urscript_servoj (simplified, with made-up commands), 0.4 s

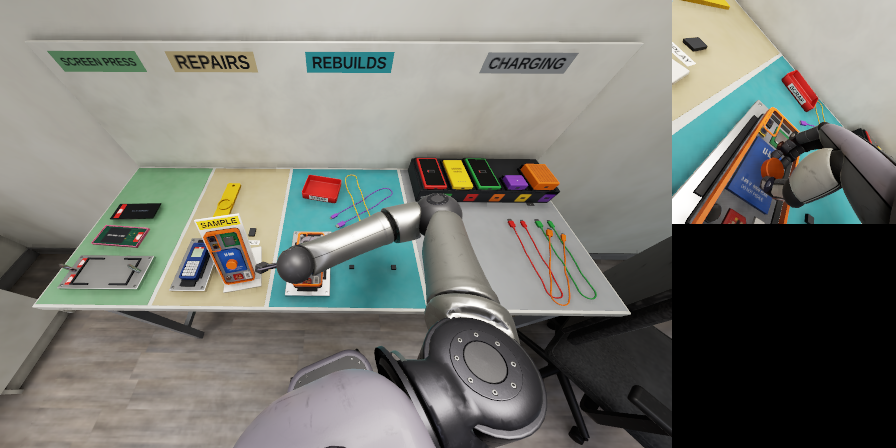R joints 75 38 82 128 37 104 -60, 410 -55 56, 2 1 -100, 86 -51 1, 19, tips 13 21 104, 21 53 105, 5 53 105, -9 36 47. Torso joints 805. Base. Head -21 55. Camera 118 -27 627, 54 -20 -82, -35 -94 0
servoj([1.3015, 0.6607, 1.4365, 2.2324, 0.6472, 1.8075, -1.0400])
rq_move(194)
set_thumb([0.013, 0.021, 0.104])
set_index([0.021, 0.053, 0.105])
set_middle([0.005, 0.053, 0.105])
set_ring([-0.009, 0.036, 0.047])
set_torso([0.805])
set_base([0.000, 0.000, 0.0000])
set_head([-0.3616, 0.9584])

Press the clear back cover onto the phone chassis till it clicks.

servoj([1.2879, 0.6543, 1.4283, 2.2149, 0.6272, 1.7899, -1.0473])
rq_move(240)
set_thumb([0.014, 0.033, 0.101])
set_index([0.019, 0.048, 0.104])
set_middle([0.005, 0.046, 0.102])
set_base([0.000, 0.000, -0.0001])
